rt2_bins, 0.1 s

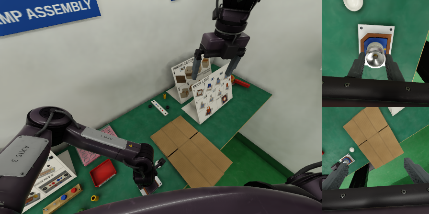R 445 -236 527, 0 0 -100, 0 -100 0, 110. L 234 31 72, 0 0 -100, -88 -47 0, 38. Base. Camera 131 -14 781, 62 -10 -78, -16 -99 0

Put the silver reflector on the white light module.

0 128 128 128 128 128 128 0 128 128 127 128 128 128 180 128 128 128
